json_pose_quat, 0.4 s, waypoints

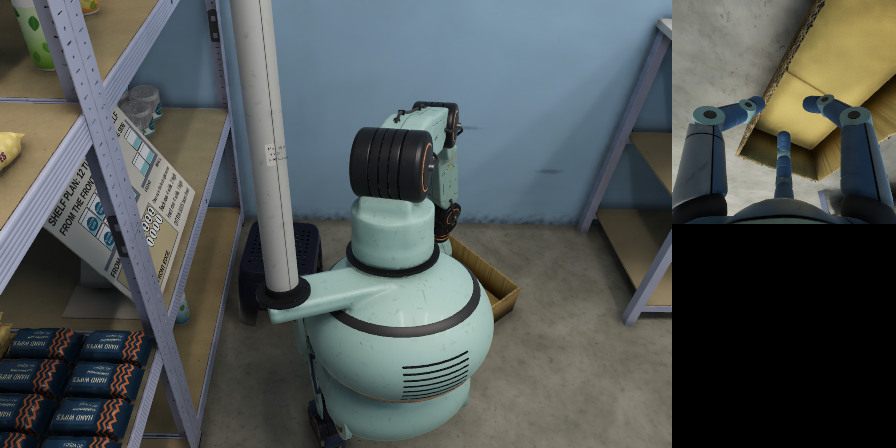R 333 -326 163, 0 -1 -100, 35 -94 1, 50, tips 0 -33 146, 29 16 147, -29 17 147. Base. Camera -700 313 1393, 71 -23 -66, -28 -96 2
{"arm": {"position": [0.333, -0.326, 0.163], "rotation": [0.003, 0.984, 0.179, -0.001], "gripper": 0.050, "thumb": [0.000, -0.033, 0.146], "index": [0.029, 0.016, 0.147], "middle": [-0.029, 0.017, 0.147]}, "base": [0.000, 0.000, 0.000]}

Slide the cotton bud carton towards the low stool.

{"arm": {"position": [0.332, -0.326, 0.164], "rotation": [0.004, 0.984, 0.179, 0.001], "index": [0.028, 0.017, 0.147]}, "base": [-0.035, 0.000, 0.000]}
